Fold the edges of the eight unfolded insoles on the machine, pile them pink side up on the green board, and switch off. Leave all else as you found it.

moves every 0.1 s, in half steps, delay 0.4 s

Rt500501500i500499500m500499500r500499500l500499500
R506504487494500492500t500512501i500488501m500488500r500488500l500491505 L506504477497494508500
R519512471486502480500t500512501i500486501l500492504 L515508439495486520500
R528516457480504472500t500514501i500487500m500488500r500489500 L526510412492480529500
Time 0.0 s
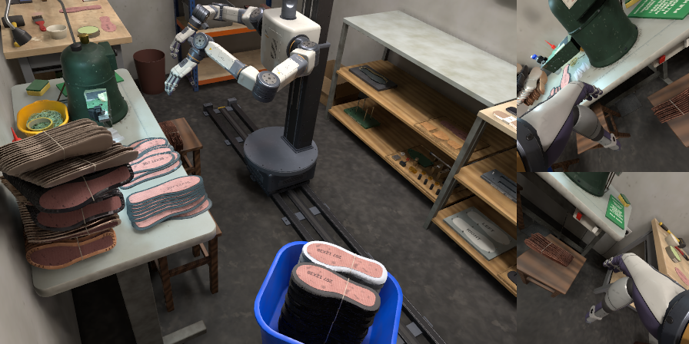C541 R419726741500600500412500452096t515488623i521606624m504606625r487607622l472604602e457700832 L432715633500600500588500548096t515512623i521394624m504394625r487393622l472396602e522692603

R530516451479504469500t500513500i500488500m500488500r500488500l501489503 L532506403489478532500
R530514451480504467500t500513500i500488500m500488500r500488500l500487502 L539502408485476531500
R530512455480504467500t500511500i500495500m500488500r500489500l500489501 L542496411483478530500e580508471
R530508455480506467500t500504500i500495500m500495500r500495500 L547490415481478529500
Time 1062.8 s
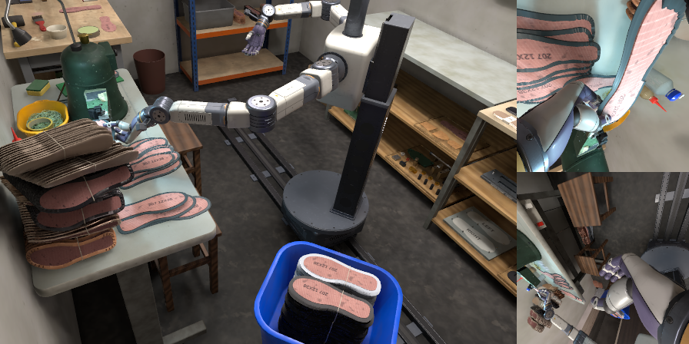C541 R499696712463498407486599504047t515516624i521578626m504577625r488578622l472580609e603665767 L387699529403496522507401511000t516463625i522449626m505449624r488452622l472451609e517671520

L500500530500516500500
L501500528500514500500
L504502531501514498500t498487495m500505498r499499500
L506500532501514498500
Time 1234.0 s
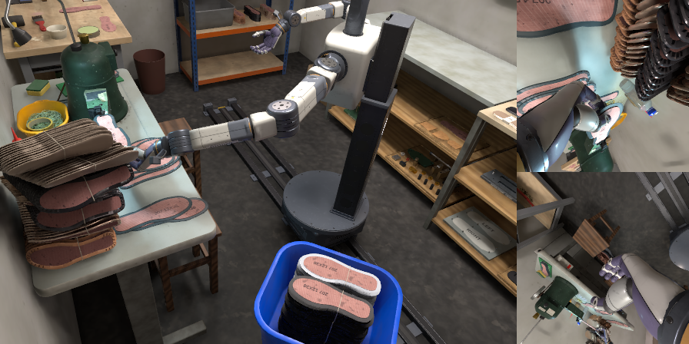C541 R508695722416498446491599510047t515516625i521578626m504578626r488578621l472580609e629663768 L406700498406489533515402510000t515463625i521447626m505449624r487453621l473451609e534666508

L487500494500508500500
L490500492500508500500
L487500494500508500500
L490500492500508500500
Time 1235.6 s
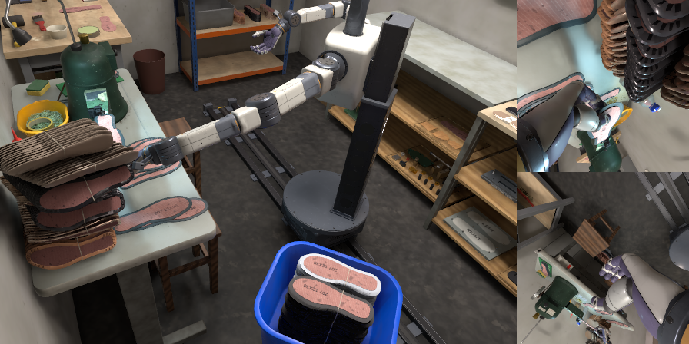C541 R508695722416498446491599510047t515516625i521578626m504578626r488578621l472580609e629663768 L401700496413489547517402508000t515462625i521447626m505449624r488452622l473451609e518667519

hold
hold
hold
hold
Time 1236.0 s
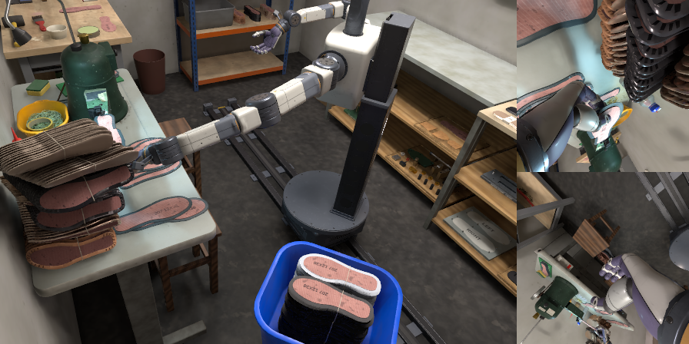C541 R508695722416498446491599510047t515516625i521578626m504578626r488578621l472580609e629663768 L401700496413489547517402508000t515462625i521447626m505449624r488452622l473451609e518667519

hold
L515500499500494500500
L532498500500488500500
L544496501499484502500
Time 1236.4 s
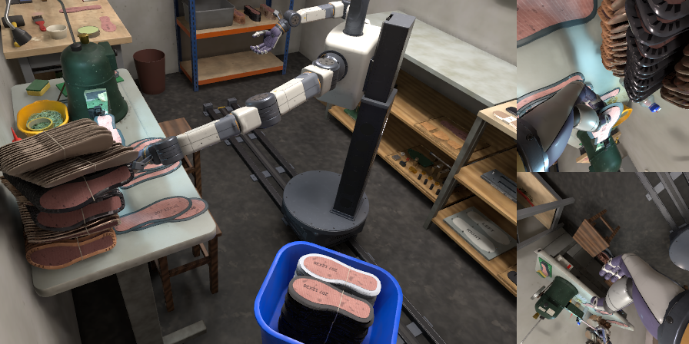C541 R508695722416498446491599510047t515516625i521578626m504578626r488578621l472580609e629663768 L401700496413489547517402508000t515462625i521447626m505449624r488452622l473451609e518667519

L547494499499486502500
L554490496499490502500
L561484494499494502500
L573478491e586518466
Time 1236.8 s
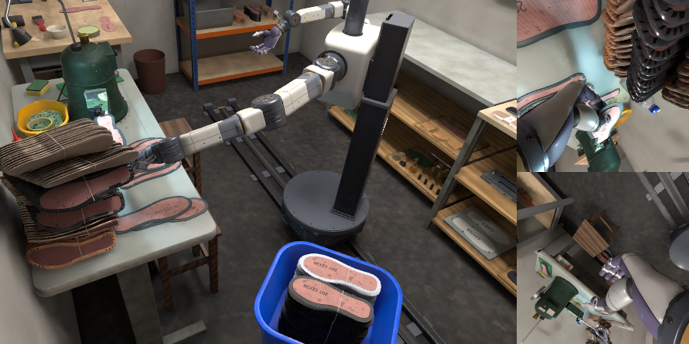C541 R508695722416498446491599510047t515516625i521578626m504578626r488578621l472580609e629663768 L405700496410489543517402509000t515462625i521447626m505449625r488452622l473451609e529666511

L577476499500502500500m500503499e586516473
L571478527500508500500
L563482562500514500500
L553486597500518500500
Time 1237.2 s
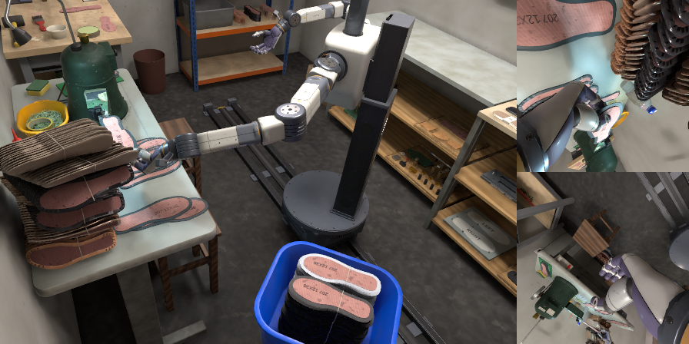C541 R508695722416498446491599510047t515516625i521578626m504578626r488578621l472580609e629663768 L416697495408488536517402511000t515462625i521447626m505449625r488452622l473451609e546669503

L549488615500522500500
R500498500 L546490624500524500500e540494495
L544492623500524500500e533498497
L543494625500524500500e522494497
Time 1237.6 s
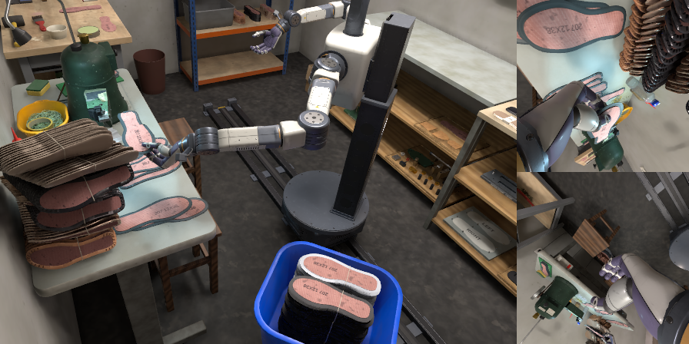C541 R508695721416498446491599510047t515516625i521578626m504578626r488578621l472580609e629663768 L428694500409488540518402511000t515462625i521447626m504449625r488452622l473451609e558670500

L541494625500524500500e513490498
L541494626500524500500e504492499
L538492628502524501500e498492499
L537496625502524501500e485490501
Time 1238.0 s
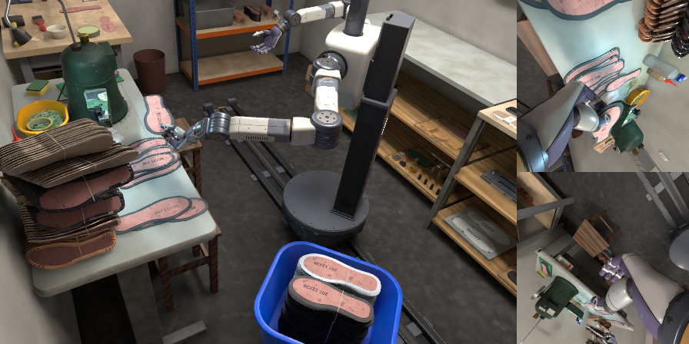C541 R508695722416498446491599510047t515516625i521578626m504578626r488578621l472580609e629663768 L438691524416488553519402508000t515462625i521447626m504449625r488452622l473451609e566668498

L534498626500524500500e475488504
L534498628500524500500e467490503
L533498630500524500500e455490508
L531498629500524500500e446494509
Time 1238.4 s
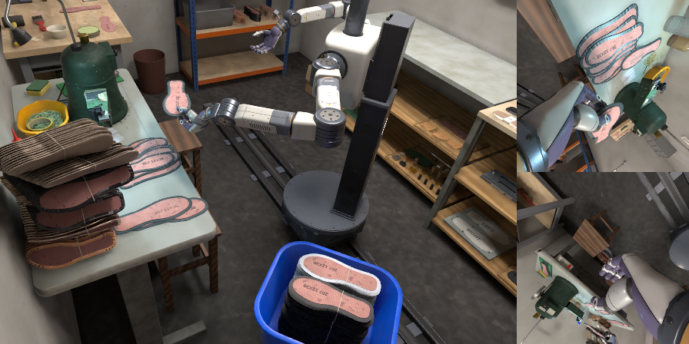C541 R508695722416498446491599510047t515516625i521578626m504578626r488578621l472580609e629663768 L448690553427488567520402504000t515462625i521447626m504449625r488452622l473451609e566665498

L529502629500524500500e433498515
L525502627500524500500e426504519
L526504632500524500500
L524504631500524500500
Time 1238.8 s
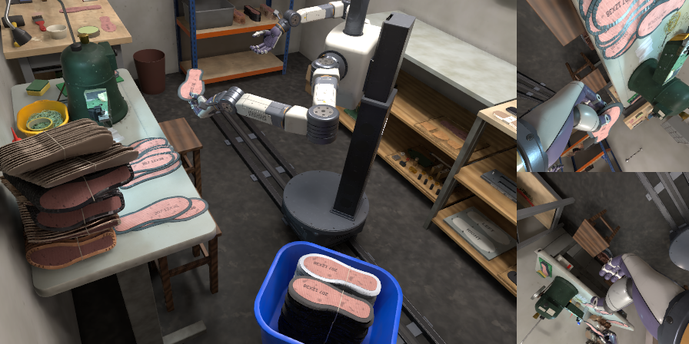C541 R508695722416498446491599510047t515516625i521578626m504578626r488578621l472580609e629663768 L455690579438488578521402501000t515462625i521447626m504449625r488452622l473451609e558663499

L522504631500524500500
L518506631500526500500
L515508632500526500500
L512508631500526500500
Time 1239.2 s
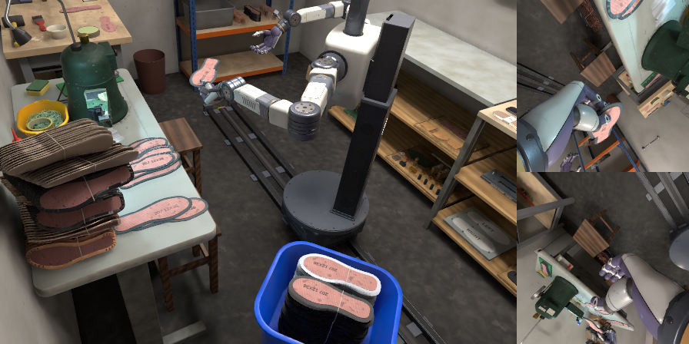C541 R508695722416498446491599510047t515516625i521578626m504578626r488578621l472580609e629663768 L461690605452488587521402498000t515462625i521447626m504449625r488452622l473451609e542664504

L511510633501526498500e400514580
L509510632500524500500e405512590
L505512633500524500500e411508598
L503514632500526500500e420512603
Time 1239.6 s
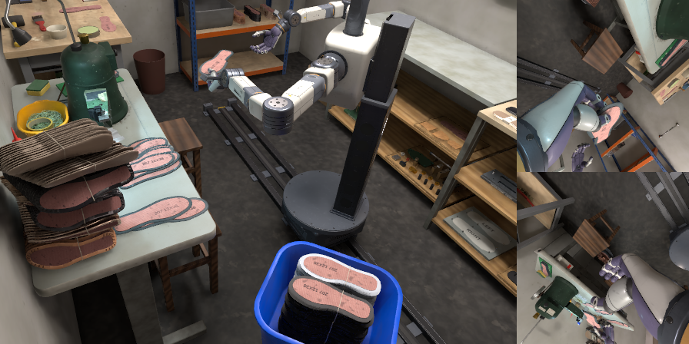C541 R508695722416498446491599510047t515516625i521578626m504578626r488578621l472580609e629663768 L465691632468488594520402494000t515462625i521447626m504449625r488452622l473451609e522667516

R500498500 L500514623500524500500
L500510580500516500500
hold
L500500500
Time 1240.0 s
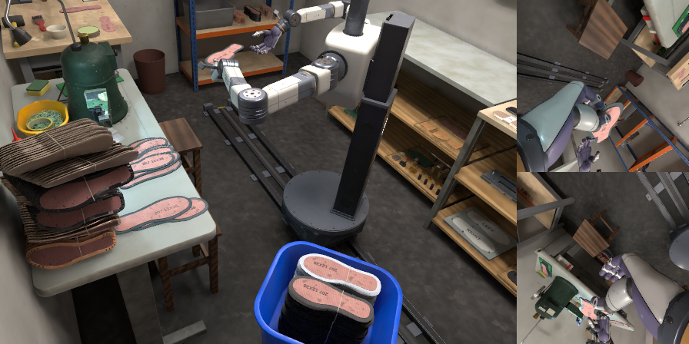C541 R508695722416498446491599510047t515516625i521578626m504578626r488578621l472580609e629663768 L467693655482488598519402491000t515462625i521447626m504449625r488452622l473451609e508669530

L501498496
hold
hold
hold
